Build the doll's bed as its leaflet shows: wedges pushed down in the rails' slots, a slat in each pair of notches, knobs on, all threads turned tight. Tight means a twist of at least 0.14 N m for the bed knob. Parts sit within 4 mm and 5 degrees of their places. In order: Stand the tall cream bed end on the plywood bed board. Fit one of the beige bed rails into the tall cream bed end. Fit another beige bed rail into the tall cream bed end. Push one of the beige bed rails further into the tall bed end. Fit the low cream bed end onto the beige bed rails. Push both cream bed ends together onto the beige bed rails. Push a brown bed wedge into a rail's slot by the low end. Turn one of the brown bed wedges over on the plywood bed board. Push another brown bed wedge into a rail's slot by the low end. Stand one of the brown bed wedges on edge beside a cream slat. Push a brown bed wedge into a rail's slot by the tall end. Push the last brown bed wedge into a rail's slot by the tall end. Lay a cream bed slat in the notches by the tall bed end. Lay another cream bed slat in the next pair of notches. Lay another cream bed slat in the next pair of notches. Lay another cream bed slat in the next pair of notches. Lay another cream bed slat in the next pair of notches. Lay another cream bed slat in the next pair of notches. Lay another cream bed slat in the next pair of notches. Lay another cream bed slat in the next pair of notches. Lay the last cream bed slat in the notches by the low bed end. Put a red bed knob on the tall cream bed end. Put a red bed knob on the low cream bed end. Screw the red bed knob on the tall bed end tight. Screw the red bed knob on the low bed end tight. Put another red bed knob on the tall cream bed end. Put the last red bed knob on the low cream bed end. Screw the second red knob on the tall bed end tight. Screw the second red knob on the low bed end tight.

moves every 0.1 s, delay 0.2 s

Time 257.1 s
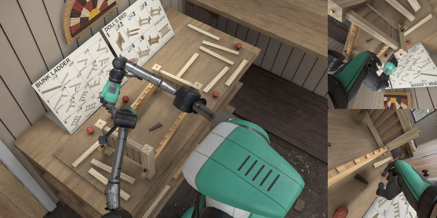C555 R439796461474597504483499401012t517527607i518566607m507543574r490540566l478539559e524761446 L452747424444524580457410497016t517475606i517431608m507456574r490460566l479461560e464749314

R501521500
R501529500
R501530500
R501529499
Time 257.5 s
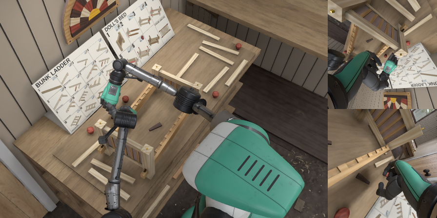C555 R439801461474597504483499401012t517527607i518566607m507543574r490540566l478539559e524763446 L452747424444524580457410497016t517475606i517431608m507456574r490460566l479461560e464749314

R500525499
R500521499
R500516500501500500500
R501509500
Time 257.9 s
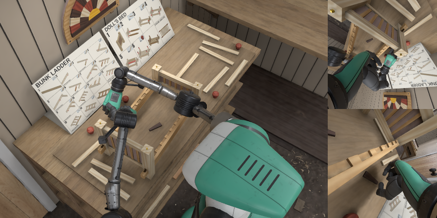C555 R439813461474597504483499401012t517527607i518566607m507543574r490540566l478539559e525768445 L452747424444524580457410497016t517475606i517431608m507456574r490460566l479461560e464749314

hold
hold
R500499500
hold
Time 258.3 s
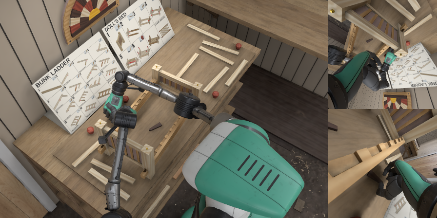C555 R439818461474597504483500401012t517527607i518566607m507543574r490540566l478539559e525770444 L452747424444524580457410497016t517475606i517431608m507456574r490460566l479461560e464749314

hold
R500501500
R500503500
R500505500
R500505500
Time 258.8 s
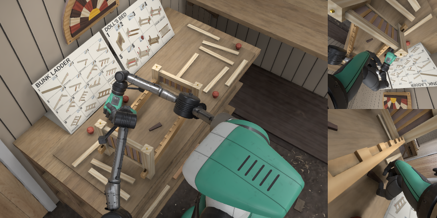C555 R439818461474597504483500401012t517527607i518566607m507543574r490540566l478539559e524770444 L452747424444524580457410497016t517475606i517431608m507456574r490460566l479461560e464749314

R500505500
R500505499
R501505499
R501504500
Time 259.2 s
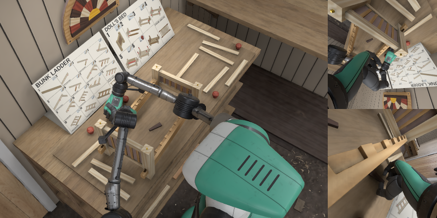C555 R439821461474597504483500401012t517527607i518566607m507543574r490540566l478539559e524770443 L452747424444524580457410497016t517475606i517431608m507456574r490460566l479461560e464749314

R500503500
R500503499
R500503499
R500502500
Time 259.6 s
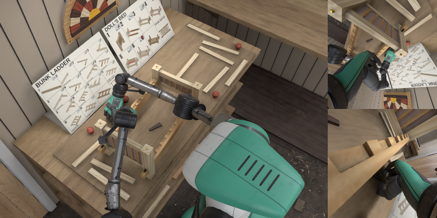C555 R439822461474597504483500401012t517527607i518566607m507543574r490540566l478539559e524770443 L452747424444524580457410497016t517475606i517431608m507456574r490460566l479461560e464749314

R500499500
Ri500500501
hold
hold
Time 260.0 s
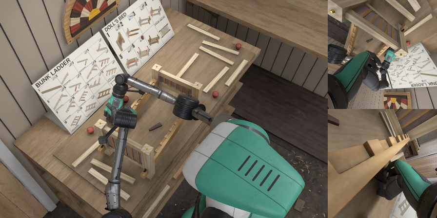C555 R439823461474597504483500401013t517527607i518566607m507543574r490540566l478539559e523771443 L452747424444524580457410497016t517475606i517431608m507456574r490460566l479461560e464749314

R501500500
hold
Rt500505500i500496500
Ri500495500
hold
